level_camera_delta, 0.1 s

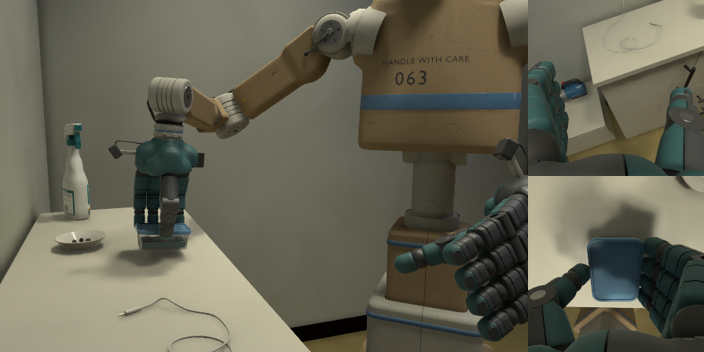R -212 232 929, -8 100 -4, -35 1 94, 72, tips 0 -51 180, 43 47 184, 14 47 184, -14 47 184, -43 47 184. L 222 196 543, -90 40 -15, -8 19 98, 156, tips 0 96 181, 43 -93 184, 14 -93 184, -14 -93 184, -43 -93 184. Camera 302, 0 14 99, 100 0 0

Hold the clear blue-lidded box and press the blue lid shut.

R488510529503500492485t500509499i500495500m500495500r500495500l500495500 L500500500t500500500i500500500m500500500r500500500l500500500
